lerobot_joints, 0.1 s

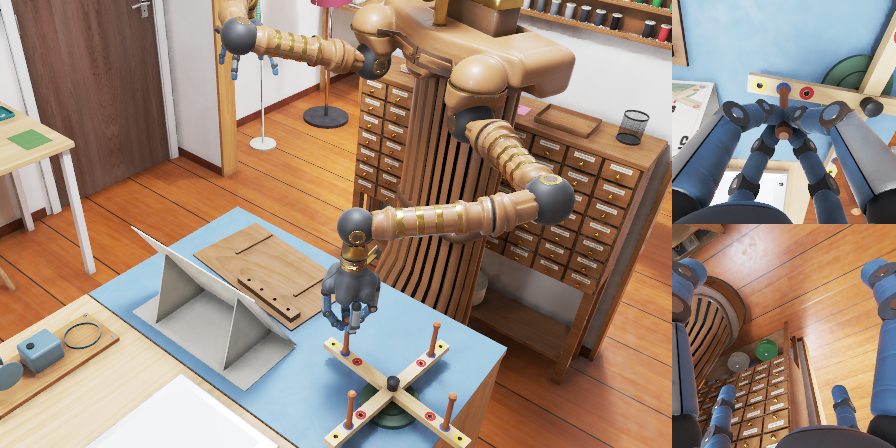R joints 6 104 80 116 74 93 -162, 321 -689 322, 1 0 -100, -78 -63 -1, 195, tips 0 -110 179, 109 0 179, 0 109 179, -109 0 179. L joints 75 95 -97 105 93 -82 10, 619 492 162, 0 0 -100, -94 34 0, 6, tips 0 13 178, 13 1 178, 0 -13 179, -13 0 178. Torso joints 348. Base. Camera 1245 1352 1204, -45 -68 -58, -85 52 5
{"right_j1.pos": 5.6, "right_j2.pos": 103.5, "right_j3.pos": 80.3, "right_j4.pos": 116.4, "right_j5.pos": 74.2, "right_j6.pos": 92.8, "right_j7.pos": -162.4, "right_grip.pos": 100, "right_thumb_x.pos": 0.0, "right_thumb_y.pos": -109.6, "right_thumb_z.pos": 178.9, "right_index_x.pos": 109.4, "right_index_y.pos": 0.0, "right_index_z.pos": 179.0, "right_middle_x.pos": 0.0, "right_middle_y.pos": 109.4, "right_middle_z.pos": 179.0, "right_ring_x.pos": -109.4, "right_ring_y.pos": 0.0, "right_ring_z.pos": 179.0, "left_j1.pos": 74.5, "left_j2.pos": 95.1, "left_j3.pos": -96.7, "left_j4.pos": 104.8, "left_j5.pos": 93.3, "left_j6.pos": -82.2, "left_j7.pos": 9.7, "left_grip.pos": 3, "left_thumb_x.pos": 0.0, "left_thumb_y.pos": 12.9, "left_thumb_z.pos": 178.0, "left_index_x.pos": 13.3, "left_index_y.pos": 0.7, "left_index_z.pos": 177.6, "left_middle_x.pos": 0.4, "left_middle_y.pos": -13.0, "left_middle_z.pos": 178.5, "left_ring_x.pos": -12.7, "left_ring_y.pos": 0.0, "left_ring_z.pos": 178.1, "t1.pos": 347.7, "forward.pos": 0.0, "left.pos": 0.0, "turn_left.pos": 0.0}

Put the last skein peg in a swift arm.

{"right_j1.pos": 5.6, "right_j2.pos": 103.4, "right_j3.pos": 80.5, "right_j4.pos": 116.5, "right_j5.pos": 74.4, "right_j6.pos": 92.7, "right_j7.pos": -162.5, "right_grip.pos": 100, "right_thumb_x.pos": 0.0, "right_thumb_y.pos": -109.6, "right_thumb_z.pos": 178.9, "right_index_x.pos": 109.4, "right_index_y.pos": 0.0, "right_index_z.pos": 179.0, "right_middle_x.pos": 0.0, "right_middle_y.pos": 109.4, "right_middle_z.pos": 179.0, "right_ring_x.pos": -109.4, "right_ring_y.pos": 0.0, "right_ring_z.pos": 179.0, "left_j1.pos": 74.4, "left_j2.pos": 94.9, "left_j3.pos": -97.4, "left_j4.pos": 104.8, "left_j5.pos": 92.9, "left_j6.pos": -81.5, "left_j7.pos": 9.7, "left_grip.pos": 0, "left_thumb_x.pos": 1.0, "left_thumb_y.pos": 3.5, "left_thumb_z.pos": 172.7, "left_index_x.pos": 2.0, "left_index_y.pos": 1.5, "left_index_z.pos": 171.2, "left_middle_x.pos": -1.5, "left_middle_y.pos": 0.2, "left_middle_z.pos": 171.3, "left_ring_x.pos": 1.5, "left_ring_y.pos": 0.8, "left_ring_z.pos": 169.9, "t1.pos": 349.8, "forward.pos": 0.0, "left.pos": 0.0, "turn_left.pos": 0.0}
